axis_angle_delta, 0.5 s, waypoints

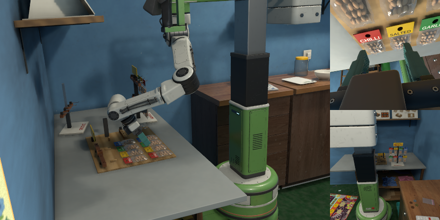R 574 162 885, -51 -1 -86, 0 -100 2, 63. Base. Camera 899 1550 1459, -29 -91 -29, -95 31 -6

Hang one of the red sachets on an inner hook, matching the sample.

position: -2.6 3.4 -2.6; rotation: 0.23 0.93 0.28 4.2
base: 0.0 0.0 0.0
